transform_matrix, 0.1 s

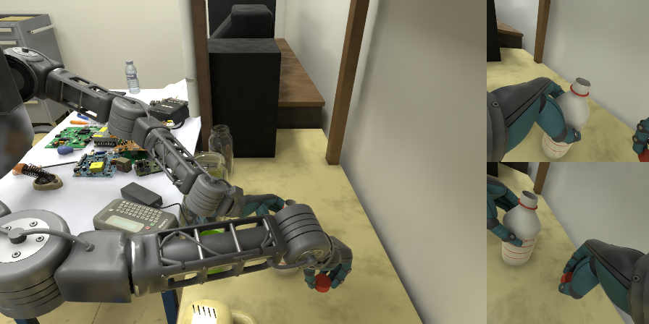R 741 -317 132, -1 1 -100, 87 49 -1, 22, tips 16 26 124, 20 61 125, 4 65 125, -12 58 122. L 713 -170 125, 60 -48 -64, -63 -78 0, 65, tips 15 -8 124, 21 -87 126, 4 -88 125, -12 -85 121. Camera 532 -710 670, 11 84 -53, 99 -13 0
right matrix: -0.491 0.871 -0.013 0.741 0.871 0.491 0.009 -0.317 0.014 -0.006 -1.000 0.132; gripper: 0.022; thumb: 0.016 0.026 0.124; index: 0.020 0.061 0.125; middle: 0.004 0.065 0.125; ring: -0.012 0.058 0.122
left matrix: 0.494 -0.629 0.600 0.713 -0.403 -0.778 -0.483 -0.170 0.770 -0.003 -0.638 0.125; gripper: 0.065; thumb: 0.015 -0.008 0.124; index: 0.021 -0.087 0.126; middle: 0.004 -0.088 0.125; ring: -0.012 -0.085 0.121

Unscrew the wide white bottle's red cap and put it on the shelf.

right matrix: -0.357 0.934 -0.004 0.741 0.934 0.357 0.001 -0.321 0.002 -0.004 -1.000 0.086; gripper: 0.007; thumb: 0.015 0.054 0.114; index: 0.020 0.046 0.119; middle: 0.005 0.051 0.120
left matrix: 0.495 -0.629 0.599 0.712 -0.401 -0.778 -0.484 -0.170 0.770 -0.001 -0.638 0.124; gripper: 0.050; thumb: 0.016 -0.054 0.112; index: 0.020 -0.061 0.122; middle: 0.005 -0.073 0.123; ring: -0.011 -0.078 0.121
